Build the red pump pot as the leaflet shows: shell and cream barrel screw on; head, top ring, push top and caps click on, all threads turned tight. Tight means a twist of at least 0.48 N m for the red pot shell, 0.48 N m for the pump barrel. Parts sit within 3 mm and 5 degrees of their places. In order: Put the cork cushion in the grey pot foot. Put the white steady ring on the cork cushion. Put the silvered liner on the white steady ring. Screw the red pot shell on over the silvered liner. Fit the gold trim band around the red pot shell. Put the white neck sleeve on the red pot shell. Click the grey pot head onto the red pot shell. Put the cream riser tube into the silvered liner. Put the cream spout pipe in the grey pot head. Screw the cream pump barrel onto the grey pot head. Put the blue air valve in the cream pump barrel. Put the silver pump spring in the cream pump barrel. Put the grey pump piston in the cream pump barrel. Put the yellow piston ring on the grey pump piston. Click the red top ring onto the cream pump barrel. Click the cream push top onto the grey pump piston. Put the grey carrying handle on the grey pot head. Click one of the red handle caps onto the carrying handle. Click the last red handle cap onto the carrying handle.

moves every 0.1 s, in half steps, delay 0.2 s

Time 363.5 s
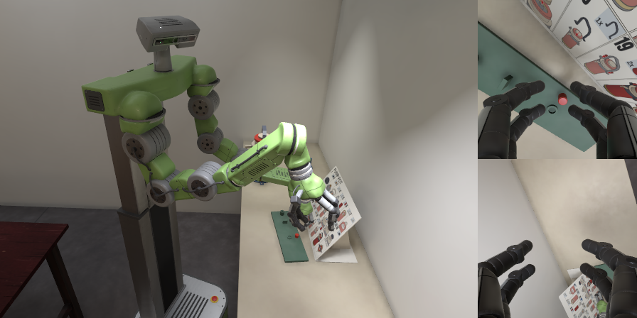C529 R553637409537591483418541541064t519460646i518540646m482540646r482460646e475627445 L579751533499600501560501420032t518524646i518476647m482476647r482524647e506670549

hold
hold
L499498501500500500500
L499502501
L500516503
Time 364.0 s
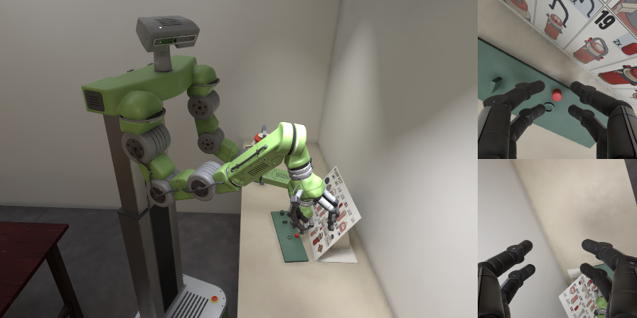C529 R553637409537591483418541541064t519460646i518540646m482540646r482460646e475627445 L579752531500600500555500417032t518524646i518476647m482476647r482524647e506670549

L502532504500500497500
L502538504
L500536503
L499520501
L497506500
